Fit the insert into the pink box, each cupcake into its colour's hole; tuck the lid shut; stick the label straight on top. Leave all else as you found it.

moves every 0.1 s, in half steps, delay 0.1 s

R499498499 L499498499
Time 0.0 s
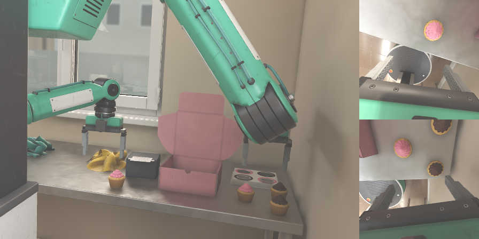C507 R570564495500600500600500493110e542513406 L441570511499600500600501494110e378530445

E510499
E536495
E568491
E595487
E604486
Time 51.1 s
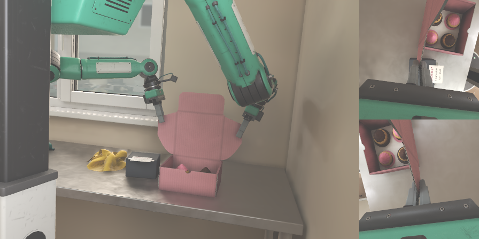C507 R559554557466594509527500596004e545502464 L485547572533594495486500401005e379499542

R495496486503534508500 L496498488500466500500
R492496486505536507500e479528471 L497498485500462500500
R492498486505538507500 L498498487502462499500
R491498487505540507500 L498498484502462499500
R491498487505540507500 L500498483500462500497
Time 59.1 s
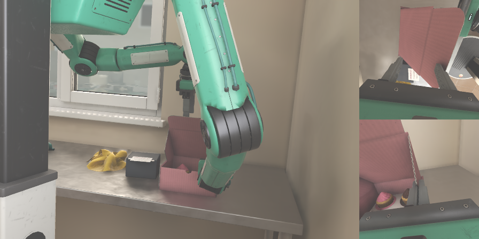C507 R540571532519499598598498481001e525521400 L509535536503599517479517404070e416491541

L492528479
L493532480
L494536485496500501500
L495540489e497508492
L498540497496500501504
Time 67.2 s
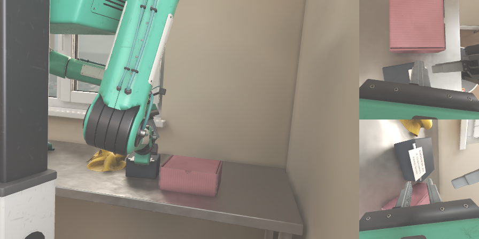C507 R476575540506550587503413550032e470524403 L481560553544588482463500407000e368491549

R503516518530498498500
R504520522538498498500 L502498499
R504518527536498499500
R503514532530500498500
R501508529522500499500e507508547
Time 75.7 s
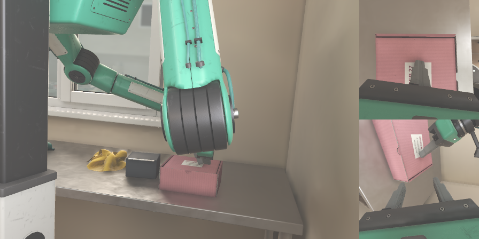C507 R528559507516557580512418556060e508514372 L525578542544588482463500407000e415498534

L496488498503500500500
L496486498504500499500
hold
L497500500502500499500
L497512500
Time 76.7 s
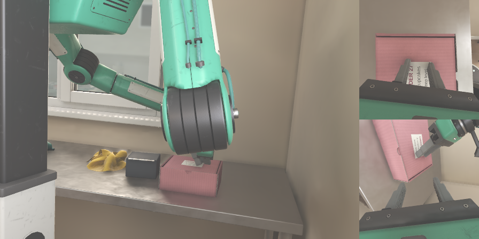C507 R528559507516557580512418556060e508514372 L524578542544588482463499407038e415498534

L475488503504500499500
L456492507504500499500
L460508506
L483516500
L497514500496500501500
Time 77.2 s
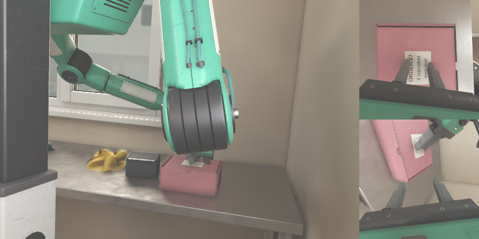C507 R528559507517557580512418556060e508514372 L518578543544588484462502407038e408498537

L502508499493500500500
L499498498496500501500
L494490499501500502500
L476488505504500499500
L456492507504500499500
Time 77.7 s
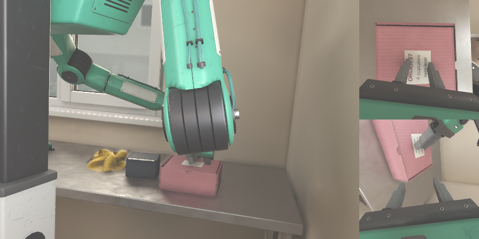C507 R529559508516557580512418556060e508514372 L517577544544588483463501407038e406498538

L461508504
L483516500
L500514500496500501500
L502510499493500500500
L502510499494500502500
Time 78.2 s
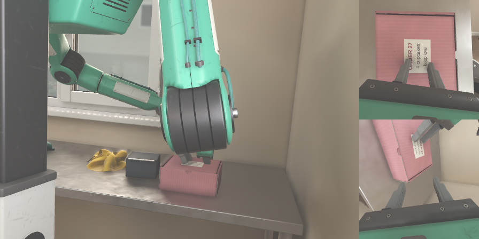C507 R528559507517557581512418556060e508514372 L512578544544588482463500407037e402499539

hold
hold
hold
L485474496498502501522
L465440496e448480534
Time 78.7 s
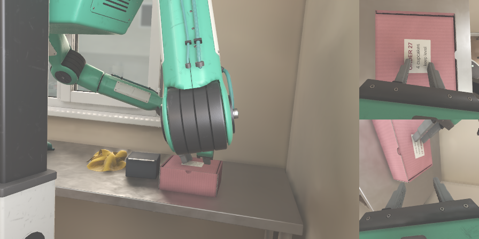C507 R528559507516557580512418556060e508514372 L511577544543588481462498407050e401499539

L438422503
L411430507502500499500
L399436511
L402440511
L409446511500500500500
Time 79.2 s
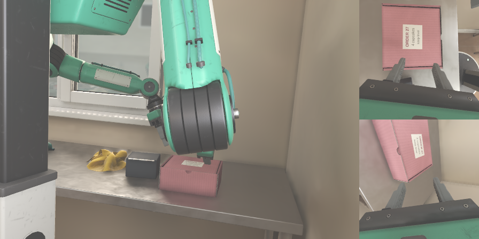C507 R528559507516557581512418556060e508514371 L491560546543588482463500407059e376492548

L425456509
L456472504
L483488500
hold
hold
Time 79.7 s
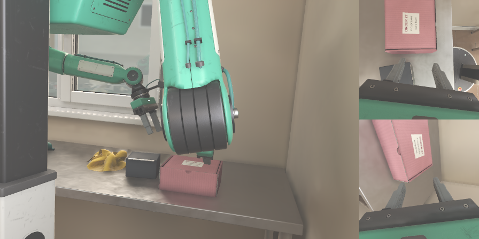C507 R528559507517557580512418556060e508514372 L480554548543588482463500407059e365489550

hold
hold
hold
hold
hold
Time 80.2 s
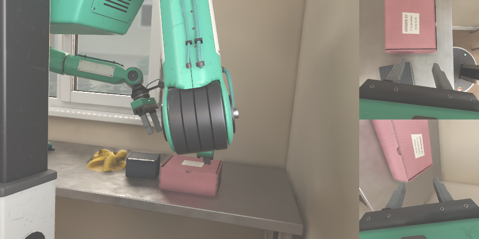C507 R528559507516557580512418556060e508514372 L480554548543588482463499407059e366489550

hold
hold
hold
hold
hold
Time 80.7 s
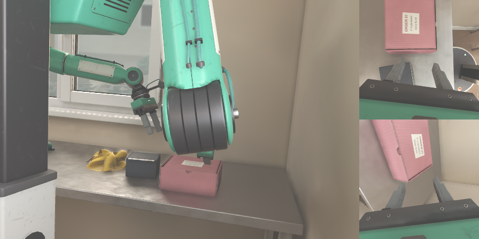C507 R528559507516557580512418556060e508514372 L481554548543588482463499407059e366489550

done
